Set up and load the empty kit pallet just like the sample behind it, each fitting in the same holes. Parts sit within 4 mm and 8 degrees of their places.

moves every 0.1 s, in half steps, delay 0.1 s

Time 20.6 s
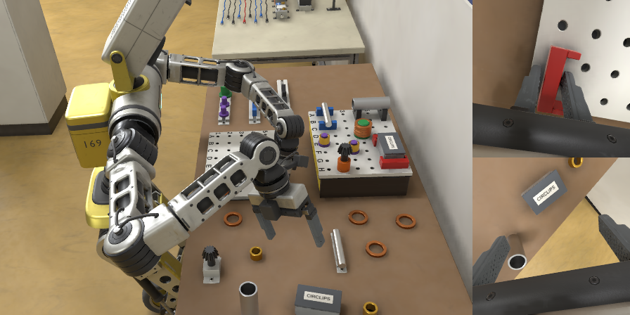C538 R520692423530594483578466447110e444666400 L513740519478598501502500600026e492682582

L500450500
L500430502
L499428520500500498500
L497444548
L496464582500500498540
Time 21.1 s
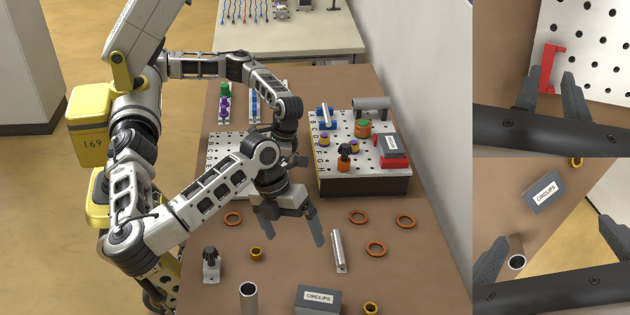C538 R520692423530594483578466447110e444666400 L513725522479598501502500600026e493675585

L496478610500500496540
L495486626500500494540
L493494633500500496529
L491500635500500496500
L491502635500500496500
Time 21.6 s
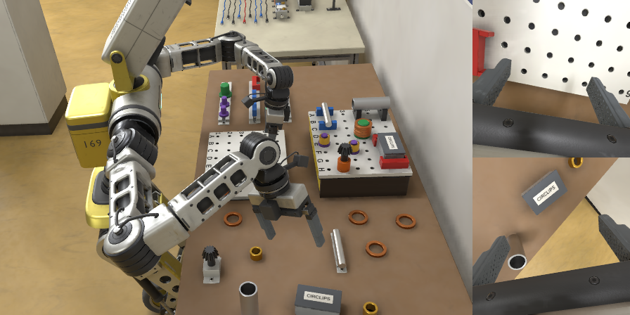C538 R520692423530594483578466447110e444666400 L511721553483599500502500600094e488672613

L493504633502500496500
L493506633502500496500
L493506633502502496500
L493506633500500496500
L493508631500500496500
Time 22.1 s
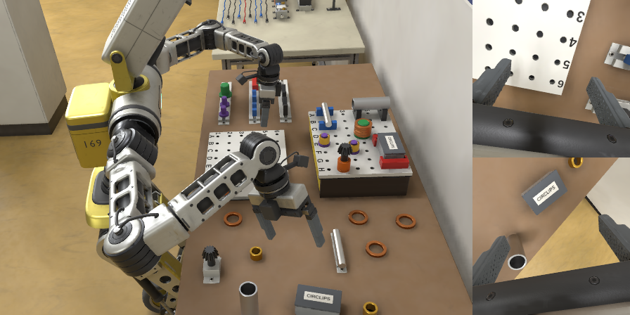C538 R520692423530594483578466447110e444666400 L509722589488599500502500600094e469672639

L493510633502500494500
L493510633502500494500
L493510633502500496500
L493512631500500496500
L493514631500500494500
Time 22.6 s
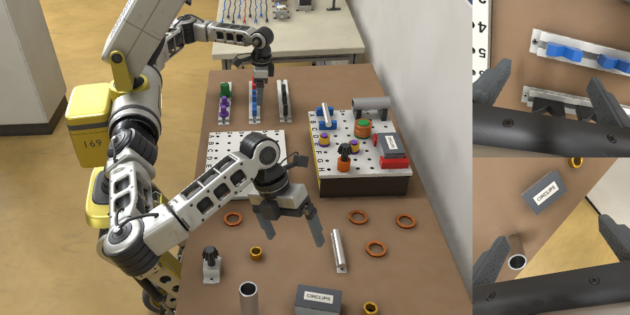C538 R520692423530594483578466447110e444666400 L507725624492600500502500600094e447672653

L493514633502500494500
L493514631502500494500
L493514629
L495514622502500496500
L495514602502500494500
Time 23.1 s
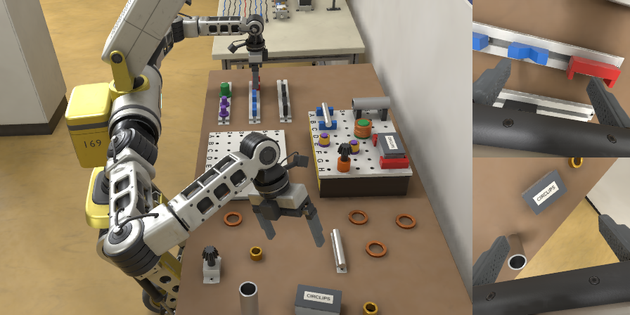C538 R520692423530594483578466447110e444666400 L505728656497600500502500600094e435672656

L496510570
L498506538
L501504514
hold
hold
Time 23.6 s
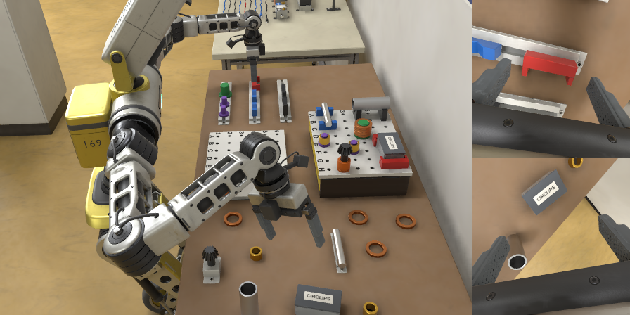C538 R520692423530594483578466447110e444666400 L504730673499600500502500600094e434672656

hold
L500512498
L500526498500502500500
L500540500
L500546500
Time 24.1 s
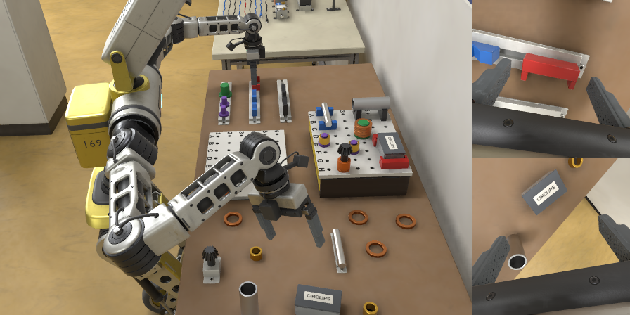C538 R520692423530594483578466447110e444666400 L504734673499600500503500600094e434673656

L502536500
L502522500500500498460
L500508500500500498460
L498502500500500500460
L498502500500500500490
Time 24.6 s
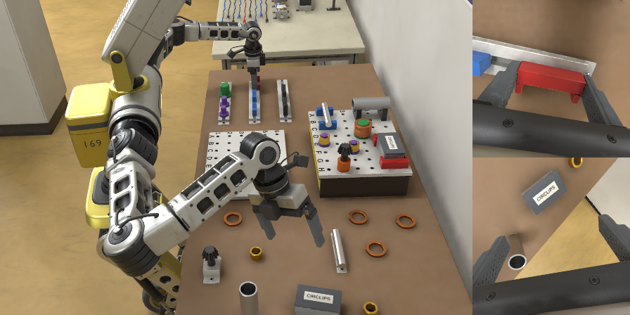C538 R520692423530594483578466447110e444666400 L504741673500600500503500600073e435675656

L500498500500500500490
L500486500500500500490
L500468496
L501450478500508500500
L503442452500518500500
L507448415500530500500
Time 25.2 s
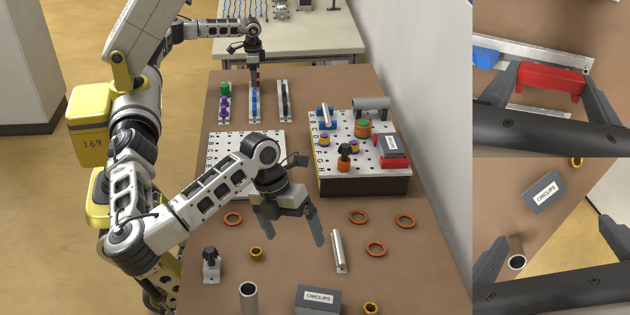C538 R520692423530594483578466447110e444666400 L504735671500600500505500600073e433673657

Re500502500 L510460385498540500500e506486500
L511476369498548502500
L511488365500550502500
L511498365500550500500
L513500365498548500500
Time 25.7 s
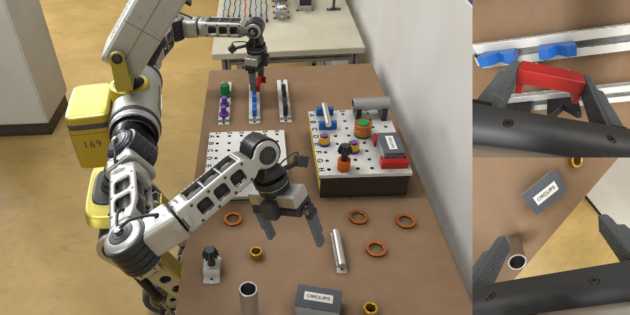C538 R520692423530594483578466447110e445666400 L507726641500600501541499591073e436671656

L513504363498548500500
L511508363498548500500e571504472
L509512365498548500500e576506464
L511510367500548500500e584508453
L511514365500550500500e587510443
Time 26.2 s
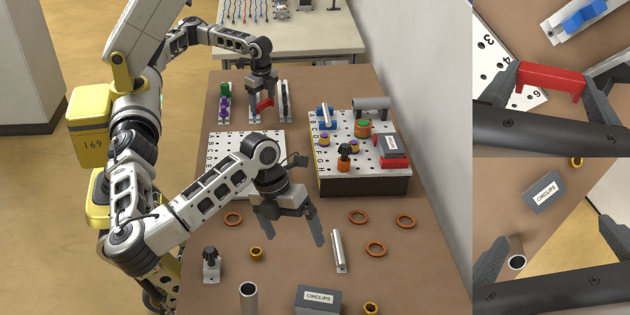C538 R520692423530594483578466447110e445666400 L510727605500600500577500564073e453673650

L511516367500550500500e587510433
L511518367498548500500
L511518367498546500500
L509520373498546500500
L510518383500542500500
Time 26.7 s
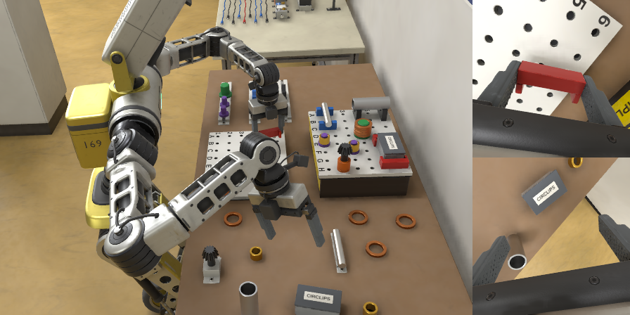C538 R520692423530594483578466447110e445666400 L513731569500600500597500523073e476677631

L507516413500532498500
L505512446498520498500
L503506476498510500500
hold
L500500500
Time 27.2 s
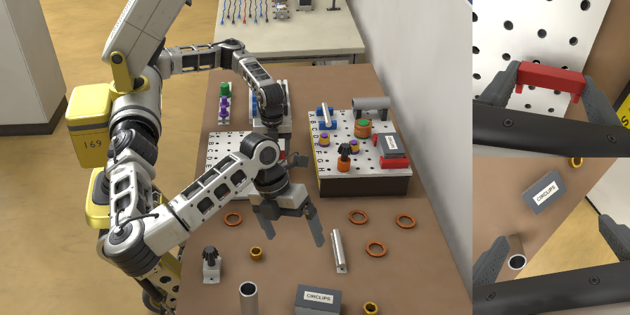C538 R520692423530594483578466447110e445666400 L515735549500600500600500498073e486679615

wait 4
L498500502
hold
hold
hold
L500506498
L502514498
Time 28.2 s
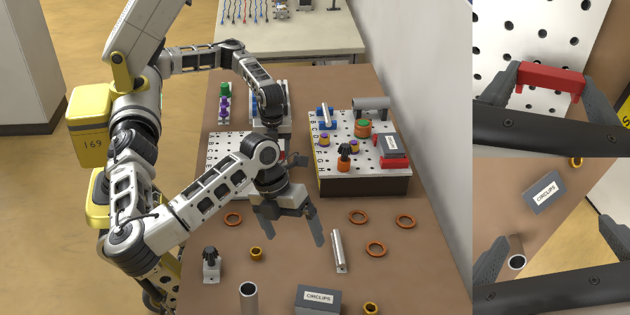C538 R520692423530594483578466447110e445666400 L514735549500600500600500497073e486679615

L500520498
L500520498
L500516500500500498500
L500512500
L500506500
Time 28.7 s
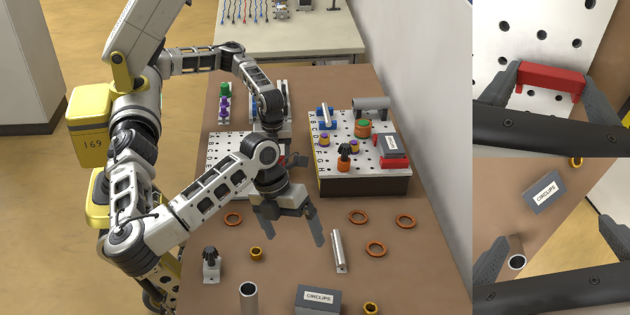C538 R520692423530594483578466447110e445666400 L515740548500600500600500497073e486681614

hold
hold
L500504500500500500511
hold
hold
hold
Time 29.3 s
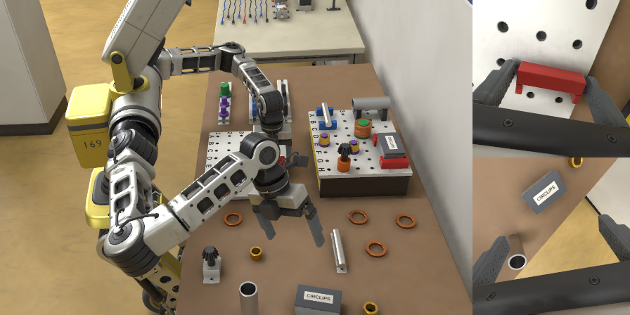C538 R520692423530594483578466447110e445666400 L514741548500600500600500497084e486682614

L500488500
L500472500
L500450502
L500432502
L491434517
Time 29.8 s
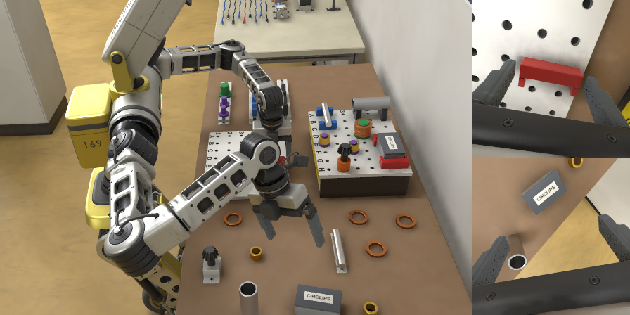C538 R520692423530594483578466447110e445666400 L515735548500600500600500497084e486679615

L478452541
L462472574500500500460
L447486601500500500460
L438494615500500502467
L436500620
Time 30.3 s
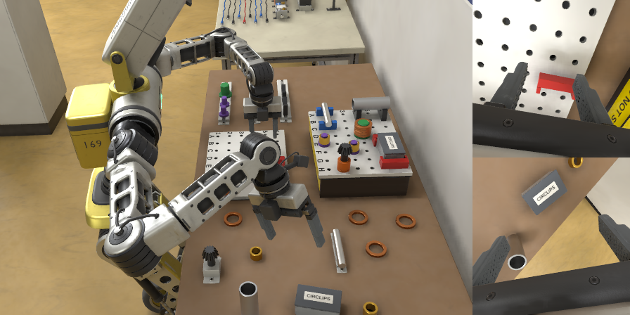C538 R520692423530594483578466447110e445666400 L507724563501600500600499497044e478674629

L436504620
L436508622
L436510622
L436512622
L438512617
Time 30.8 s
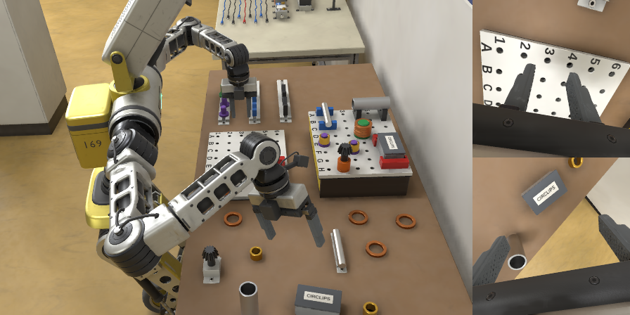C538 R520692423530594483578466447110e444666400 L490725595501600500600499497039e446673653

L440514613
L449514595
L465512566
L482508537
L493504514
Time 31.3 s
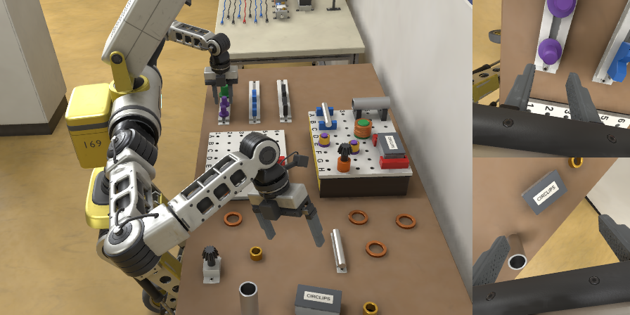C538 R520692423530594483578466447110e444666400 L475728621500600499600500497039e413668658

hold
L500500500
hold
L502506500
L502518500
L502534500
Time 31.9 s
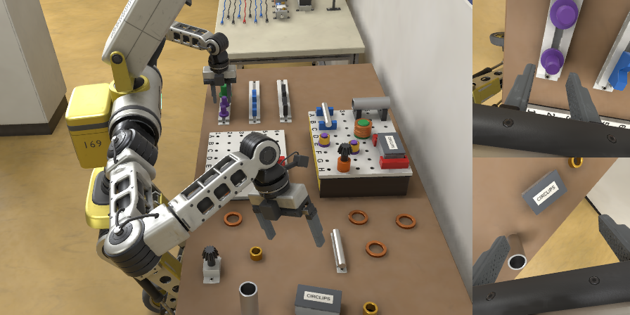C538 R520692423530594483578466447110e445666400 L475729623500600500600500497039e411668658

L500546500
L500542500
L500528500
L500514500500498500461
L500506500
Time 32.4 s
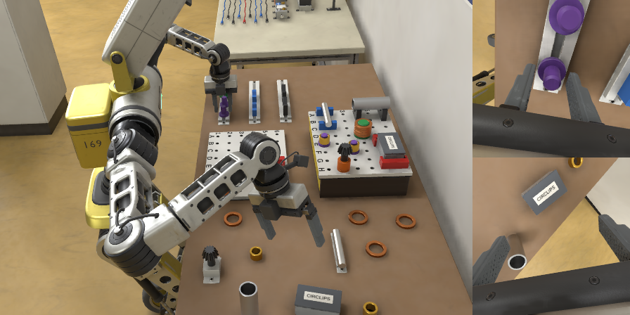C538 R520692423530594483578466447110e445666400 L475738623500600500600500497039e413669658

hold
hold
L500494500
L500478498
L507466482
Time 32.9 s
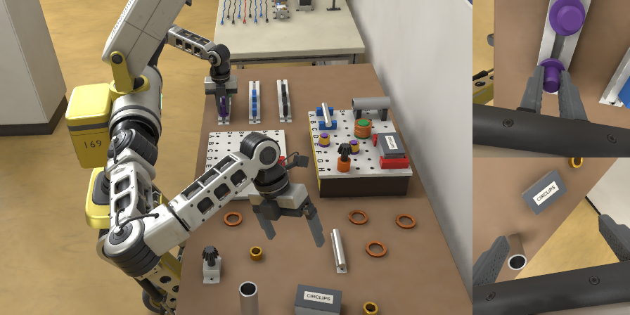C538 R520692423530594483578466447110e445666400 L475738623500600500600500498018e413669658

L520464455
L534472420
L542480390e622518491
L543488370e647516474
L541494366
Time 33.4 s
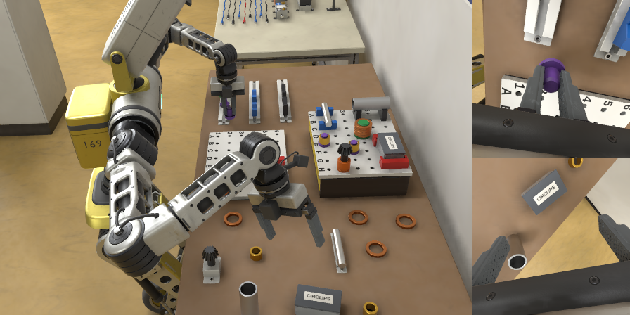C538 R520692423530594483578466447110e445666400 L482730604500600500600500498018e429672657

L531500364
L525502364
L519504363
L513506365
L505508368e596508389
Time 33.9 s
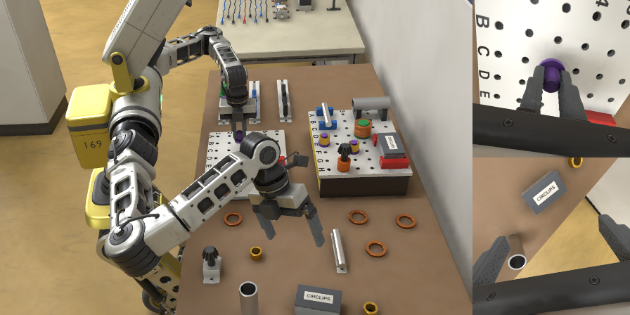C538 R520692423530594483578466447110e445667400 L490731568499600501600501498018e468677640

L499510372e580506386
L494510392e557512399
L492510424
L496506458
L499502484
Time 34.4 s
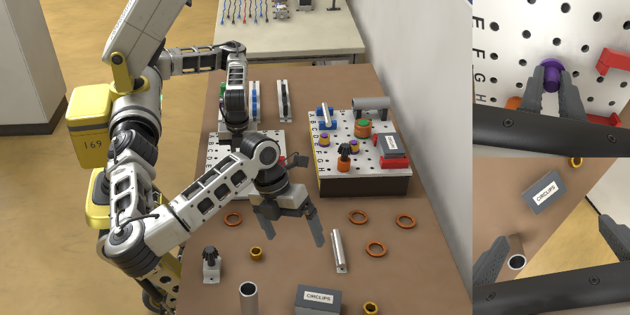C538 R520692423530594483578466447110e445666400 L489733540500600501600500498018e487680613

hold
hold
L500508502
L500516502
L500520502
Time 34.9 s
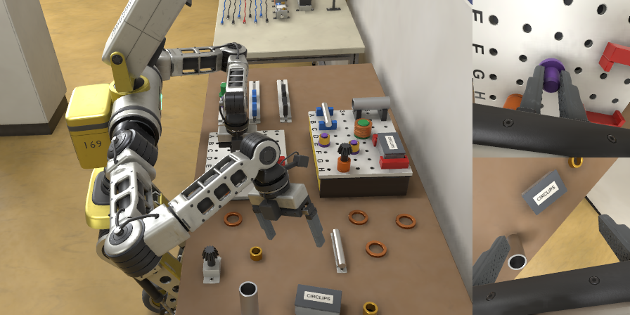C538 R520692423530594483578466447110e445667400 L489734539500600500600500498018e487681611

L500520500
L500518500
L500512500
L502506500
hold
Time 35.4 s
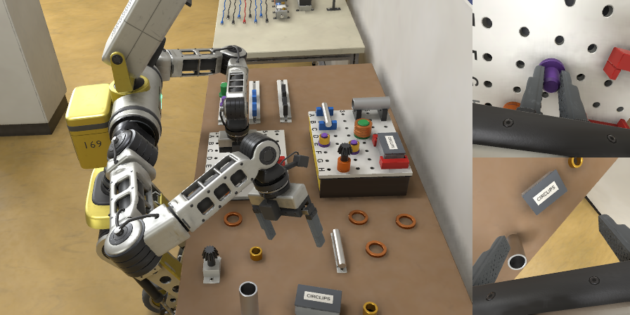C538 R520692423530594483578466447110e445667400 L489738539500600500600500498018e487683612

hold
L500504500500502498511
hold
hold
hold
L500496500
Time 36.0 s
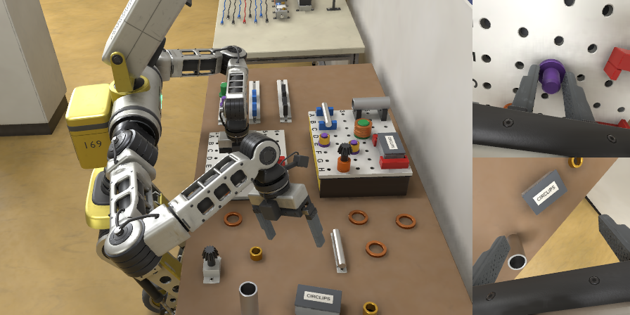C538 R520692423530594483578466447110e445667400 L489739539500600500600500497029e487684612

L500482500
L500462500
L502438500
L500426506
L501440528502496500500
